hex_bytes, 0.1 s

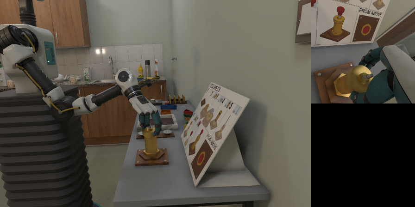R -36 267 763, 1 100 1, 69 0 -72, 51, tips 15 14 124, 24 79 125, 7 80 125, -10 41 57, -22 41 52. Base. Camera 383, -1 21 98, 100 5 0

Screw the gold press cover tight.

800800800800811A94A00800800800800800800800800800800800800800800800800800800
